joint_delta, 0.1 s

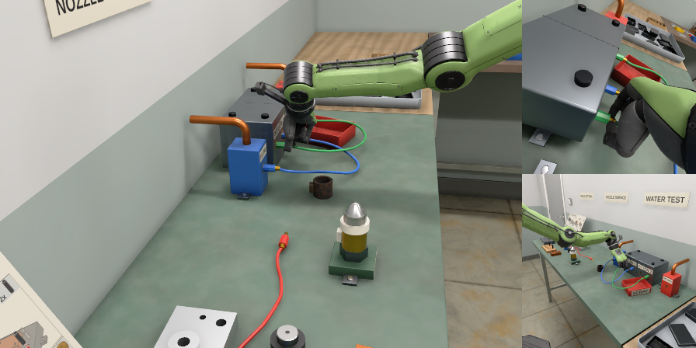R joints 35 41 42 -84 110, 459 -643 902, 23 -6 -97, -66 -75 -10, 0, tips 14 38 105, 19 56 108, 6 45 63, -10 43 55. Torso joints 791. Base. Camera 896 404 1417, -29 -84 -45, -94 35 -5

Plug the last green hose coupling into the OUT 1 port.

R502502503508501500t505515491i503483489m500500501r500500500 B500500501
